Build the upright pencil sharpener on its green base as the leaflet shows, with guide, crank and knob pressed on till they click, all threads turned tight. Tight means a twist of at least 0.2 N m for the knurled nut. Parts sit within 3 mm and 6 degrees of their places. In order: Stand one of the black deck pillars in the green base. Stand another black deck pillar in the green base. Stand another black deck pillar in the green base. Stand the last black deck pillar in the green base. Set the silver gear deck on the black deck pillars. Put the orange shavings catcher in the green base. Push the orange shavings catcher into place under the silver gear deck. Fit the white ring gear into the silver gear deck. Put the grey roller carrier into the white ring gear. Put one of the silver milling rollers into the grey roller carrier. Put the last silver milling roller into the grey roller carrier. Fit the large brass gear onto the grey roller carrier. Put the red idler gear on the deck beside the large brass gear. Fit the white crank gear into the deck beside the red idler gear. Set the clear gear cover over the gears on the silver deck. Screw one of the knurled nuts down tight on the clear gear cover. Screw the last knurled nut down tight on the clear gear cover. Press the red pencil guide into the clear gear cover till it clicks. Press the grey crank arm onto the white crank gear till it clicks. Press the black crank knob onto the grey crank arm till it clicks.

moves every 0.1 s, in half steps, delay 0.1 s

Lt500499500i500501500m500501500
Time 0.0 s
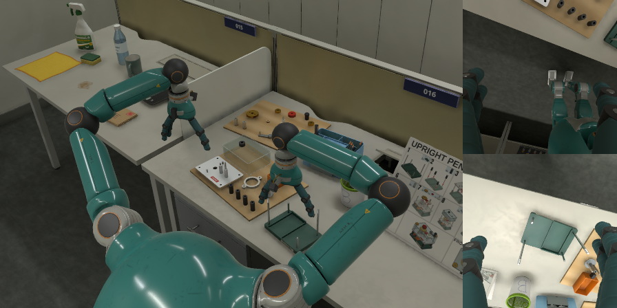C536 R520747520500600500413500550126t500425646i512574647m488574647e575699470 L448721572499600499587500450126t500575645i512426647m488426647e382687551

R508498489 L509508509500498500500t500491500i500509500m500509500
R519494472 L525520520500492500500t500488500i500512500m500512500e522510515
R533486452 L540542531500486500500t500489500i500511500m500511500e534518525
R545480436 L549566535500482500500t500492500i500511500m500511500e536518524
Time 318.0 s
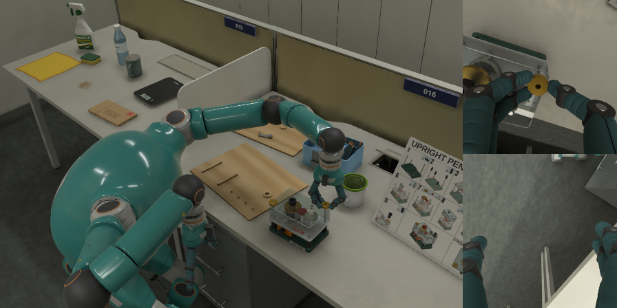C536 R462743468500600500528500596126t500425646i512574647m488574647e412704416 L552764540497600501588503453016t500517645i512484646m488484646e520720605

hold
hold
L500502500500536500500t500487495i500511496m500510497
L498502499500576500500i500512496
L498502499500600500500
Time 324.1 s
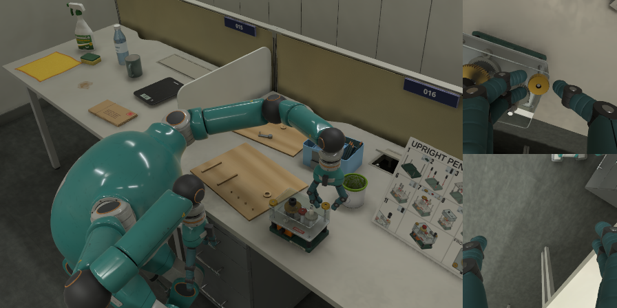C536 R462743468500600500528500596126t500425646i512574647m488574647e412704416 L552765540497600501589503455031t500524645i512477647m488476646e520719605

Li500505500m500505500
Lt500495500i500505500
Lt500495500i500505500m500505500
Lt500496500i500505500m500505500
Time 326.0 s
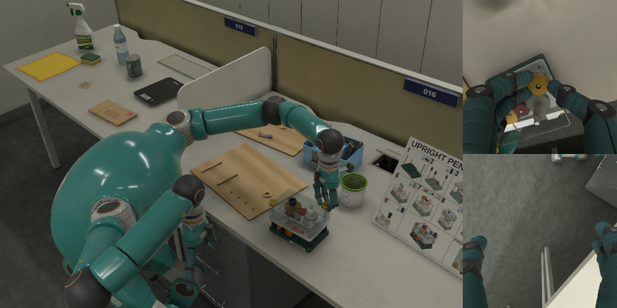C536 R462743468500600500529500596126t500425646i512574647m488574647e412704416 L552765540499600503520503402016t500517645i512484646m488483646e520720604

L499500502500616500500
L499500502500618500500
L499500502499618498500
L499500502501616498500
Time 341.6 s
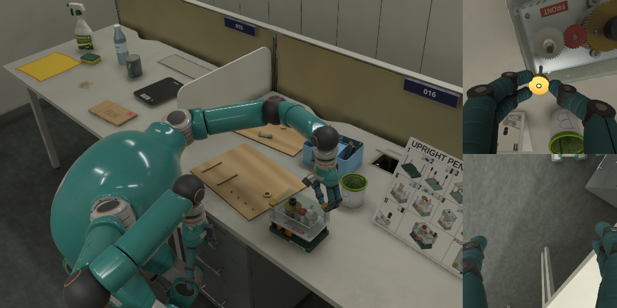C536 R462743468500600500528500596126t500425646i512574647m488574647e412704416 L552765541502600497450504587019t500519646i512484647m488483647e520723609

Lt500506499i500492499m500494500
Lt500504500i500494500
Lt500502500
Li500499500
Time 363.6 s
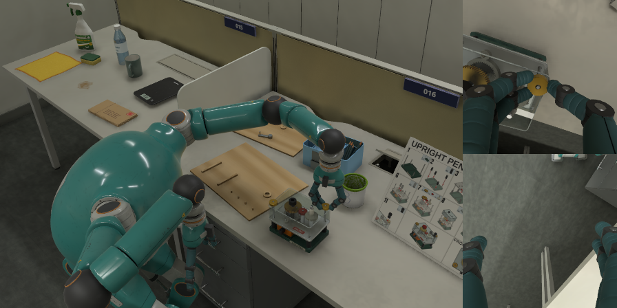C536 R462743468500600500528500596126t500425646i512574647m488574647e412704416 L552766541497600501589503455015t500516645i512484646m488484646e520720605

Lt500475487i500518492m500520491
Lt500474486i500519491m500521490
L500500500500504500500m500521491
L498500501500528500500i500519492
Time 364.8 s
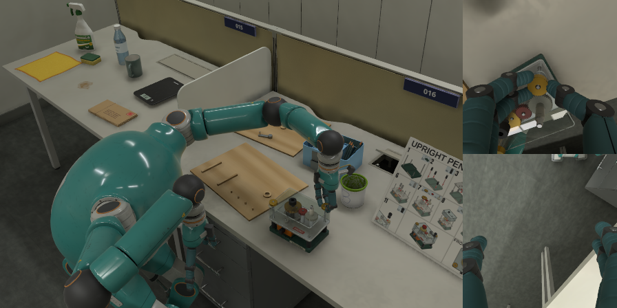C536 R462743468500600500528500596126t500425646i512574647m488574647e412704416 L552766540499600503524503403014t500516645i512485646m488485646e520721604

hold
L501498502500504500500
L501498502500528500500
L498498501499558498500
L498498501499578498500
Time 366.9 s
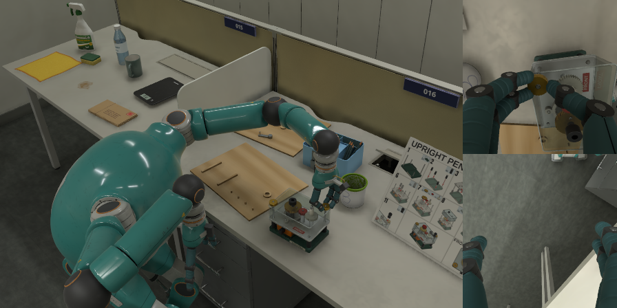C536 R462743468500600500528500596126t500425646i512574647m488574647e412704416 L551766540502600502419503441013t500515645i512485646m488486646e520722606

L502498499500532500500e499492502
L502498499500530500500
L502498499500520500500
hold
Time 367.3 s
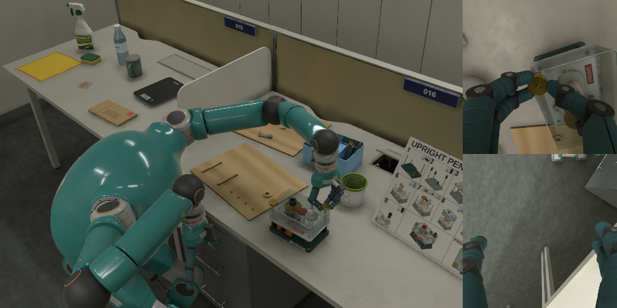C536 R462743468500600500528500596126t500425646i512574647m488574647e412704416 L551766541502600502409502460013t500516645i512485646m488486646e520721607

L502498499499502498500
hold
hold
L502498499500520500500
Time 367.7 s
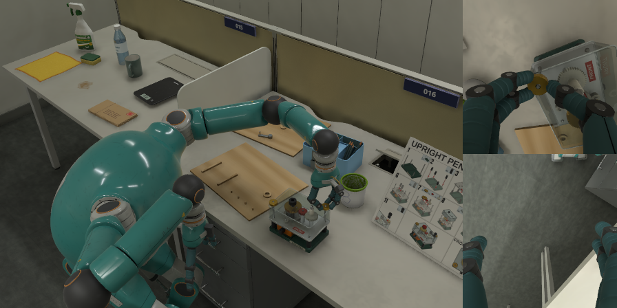C536 R462743468500600500528500596126t500425646i512574647m488574647e412704416 L551766541503600502407503463013t500516645i512485646m488486646e520721607

L502498499500538500500
L502498499500546500500
L502498499499544498500
L502498499499528498500
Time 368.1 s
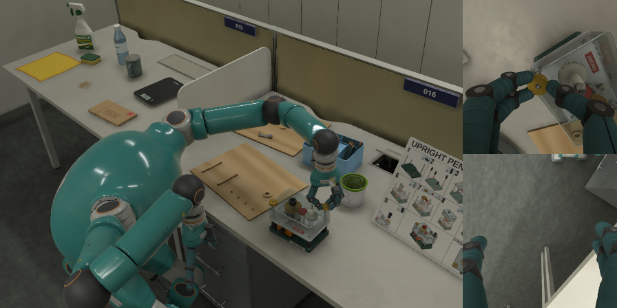C536 R462743468500600500528500596126t500425646i512574647m488574647e412704416 L551766541502600501401502484013t500516645i512485646m488486646e520721607

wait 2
Lt500478489i500517493m500516493
Lt500492497i500506498m500505498
Lt500501500i500499500m500499500
Lt500502500i500498500m500498500
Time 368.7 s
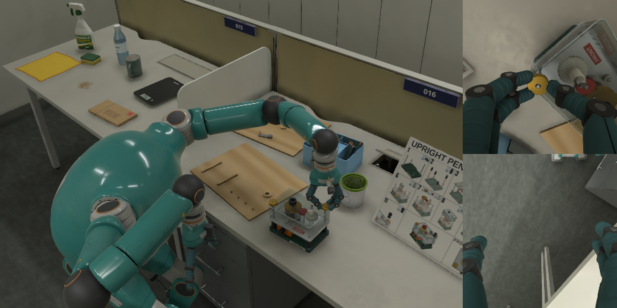C536 R462743468500600500528500596126t500425646i512574647m488574647e412704416 L551766541503600501400503496014t500516645i512484646m488486646e520721608

Lt500503500i500497500m500497500
Lt500503500i500496500m500496500
Lt500508500i500493500m500490500
Lm500489500
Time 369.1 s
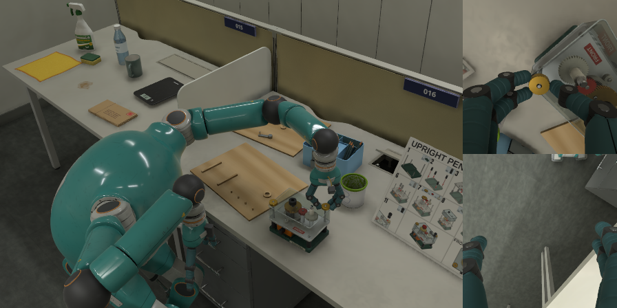C536 R462743468500600500528500596126t500425646i512574647m488574647e412704416 L551765541503600501400503496021t500520645i512481646m488483646e520721608

Lt500504500m500493500
Lt500501500
hold
Lm500501500
hold
L500492500
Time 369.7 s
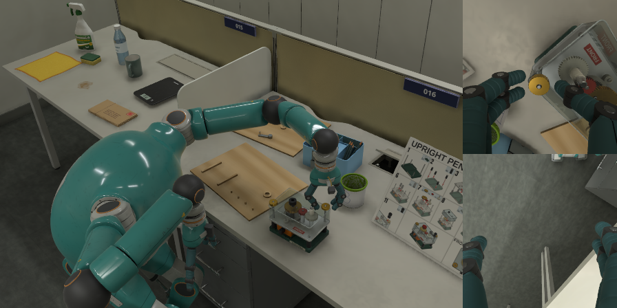C536 R462743468500600500528500596126t500425646i512574647m488574647e412704416 L551765541503600501400503496035t500527645i512475646m488474646e520721608

L500484500
L500478500
L500476500
L500484500
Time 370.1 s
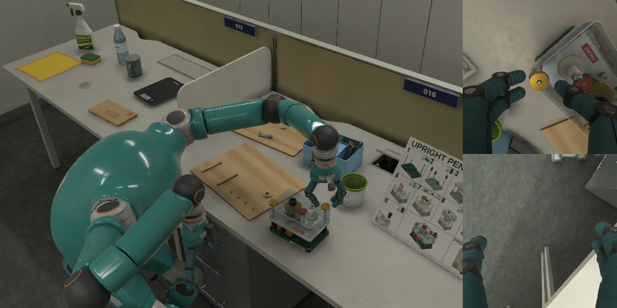C536 R462743468500600500528500596126t500425646i512574647m488574647e412704416 L551763541503600500400503496035t500527645i512475646m488475646e520720607

hold
hold
L500498529t500504500i500495500m500495500
L498496561500498500500t500505500i500494500
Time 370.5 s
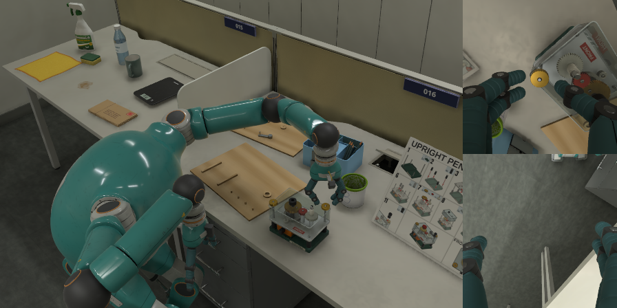C536 R462743468500600500529500596126t500425646i512574647m488574647e412704416 L551761541503600501400503496035t500527645i512475646m488475646e520719607

L497496588500492500500
L495494601500486500500
L494492607501480502500
L495492609501474502500
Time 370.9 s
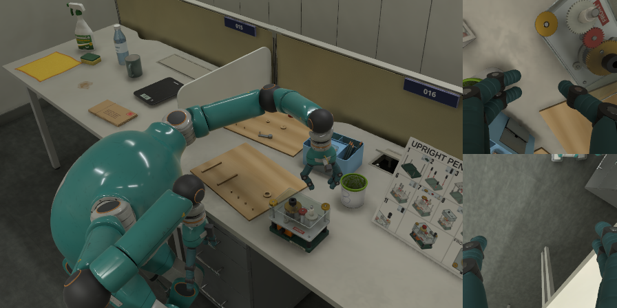C536 R462743468500600500528500596126t500425646i512574647m488574647e412704416 L551759561504600501401504488045t500531646i512469646m488470646e518719623

L497492609499468502500
L497490609501464502500
L495490609501462502500e453486579
L495492609501462502500e448480575
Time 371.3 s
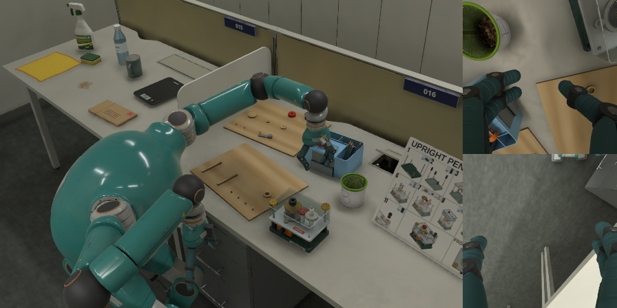C536 R462743468500600500528500596126t500425646i512574647m488574647e412704416 L549757584502600501407503465045t500531646i512469646m488470646e510718642

L495494609501458502500
L497494609500456500500
L497496609500456500500
L495498611501454502500
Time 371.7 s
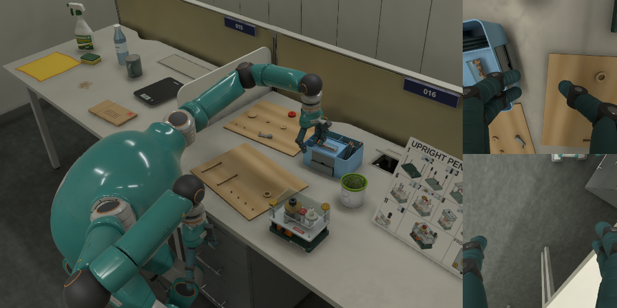C536 R462743468500600500528500596126t500425646i512574647m488574647e412704416 L548756608502600501422502437045t500531646i512469646m488470646e498715658

L495498611501454502500
L495500609500454500500
L497506609500452500500
L497508609500452500500
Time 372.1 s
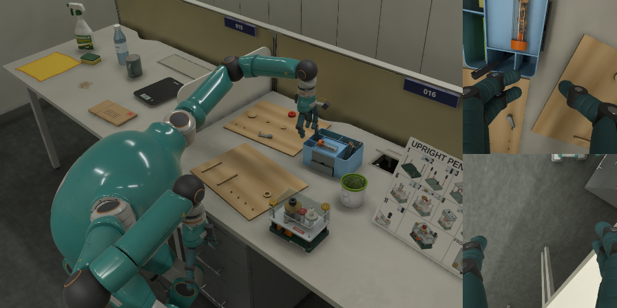C536 R462743468500600500528500596126t500425646i512574647m488574647e412704416 L547756629501600501445501416045t500531646i512469646m488470646e486712668

L495512609500454500500
L495516609500456500500
L495520609500458500500
L494522607500460500500
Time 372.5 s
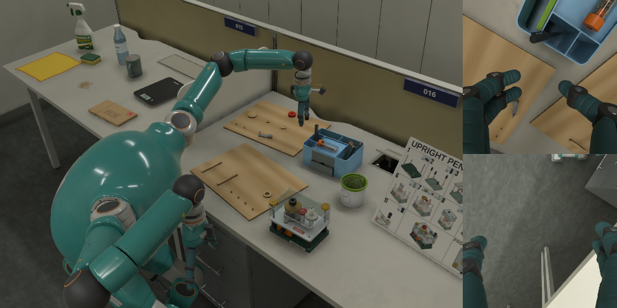C536 R462743468500600500528500596126t500425646i512574647m488574647e412704416 L546759653500600501477501403045t500531646i512469646m488470646e476710674

L494528605500462500500
L496532605500464500500
L496536605502466499500
L495540601502468499500
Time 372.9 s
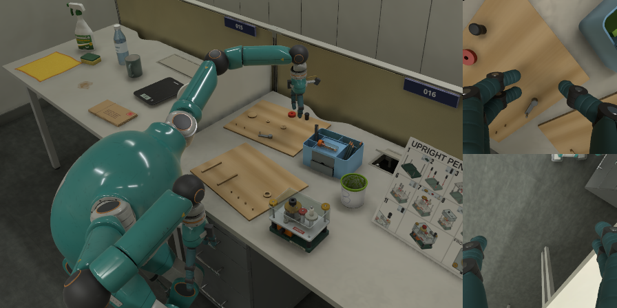C536 R462743468500600500528500596126t500425646i512574647m488574647e412704416 L545766679499600500510500400045t500531646i512469646m488470646e471709676

L494544599502472499500
L496548597500478500500
L495552595500484500500
L495554588502490499500
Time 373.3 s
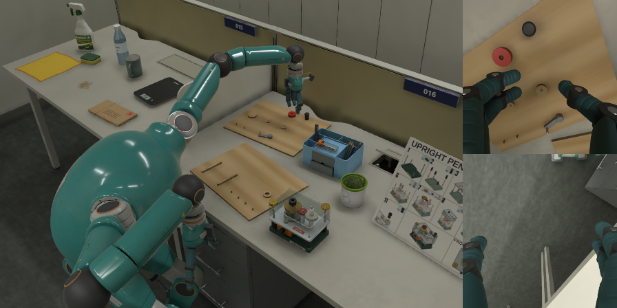C536 R462743468500600500528500596126t500425646i512574647m488574647e412704416 L544775700499600499529499404045t500531646i512469646m488470646e474711675

L497548573502494499500
L496538555502498499500
L498522530
L499506511
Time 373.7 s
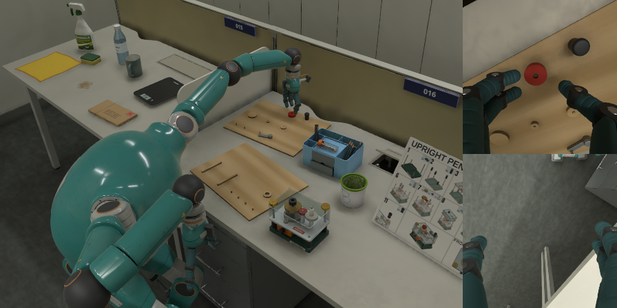C536 R462743468500600500528500596126t500425646i512574647m488574647e412704416 L543784713500600499532499405045t500531646i512469646m488470646e481719673

hold
hold
L502518499
L501534498
L501532498
